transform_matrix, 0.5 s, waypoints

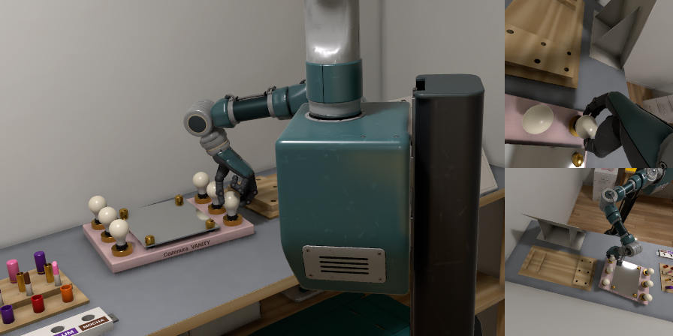R 383 -573 89, 23 9 -97, -90 -36 -25, 33, tips 3 23 123, 25 70 125, 7 72 125, -11 43 56, -22 42 51. Base. Camera -60 856 677, 25 -91 -32, -97 -24 -7
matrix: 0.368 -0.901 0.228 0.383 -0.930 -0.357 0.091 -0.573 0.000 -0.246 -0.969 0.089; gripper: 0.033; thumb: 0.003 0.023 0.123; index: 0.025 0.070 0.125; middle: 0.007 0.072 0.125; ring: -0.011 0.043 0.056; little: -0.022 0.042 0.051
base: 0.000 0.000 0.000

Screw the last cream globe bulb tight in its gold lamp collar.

matrix: 0.351 -0.908 0.230 0.384 -0.936 -0.340 0.086 -0.574 0.000 -0.245 -0.969 0.090; gripper: 0.017; thumb: 0.010 0.023 0.123; index: 0.025 0.072 0.126; middle: 0.007 0.067 0.125; little: -0.021 0.041 0.052
